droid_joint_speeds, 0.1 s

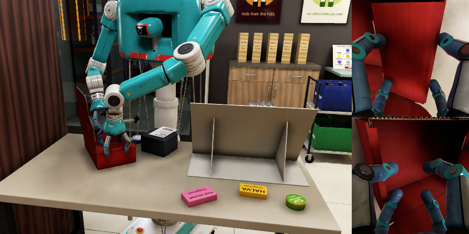R joints 6 26 -44 106 30 -58 30, 338 -98 87, 29 47 -84, 90 16 40, 48, tips 0 -30 123, 31 0 123, 0 31 123, -25 0 122. L joints 56 16 -79 58 78 -61 -24, 438 53 75, -11 -19 -98, -27 95 -16, 87, tips 0 51 123, 49 0 123, 0 -49 123, -50 0 123. Torso joints 637. Base. Camera 1193 794 535, -81 -50 -31, -53 85 1

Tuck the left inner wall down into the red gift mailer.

[0.01, 0.00, -0.01, -0.08, 0.03, 0.06, -0.04, 0.59, 0.000, -0.009, 0.004, 0.000, 0.000, 0.000, 0.000, 0.000, 0.000, -0.010, 0.000, 0.001, 0.08, -0.19, -0.11, -0.18, -0.14, -0.05, 0.07, 0.33, 0.000, 0.000, 0.000, 0.000, 0.000, 0.000, 0.000, 0.000, 0.000, 0.000, 0.000, 0.000, 0.000, 0.000, 0.000, 0.00]
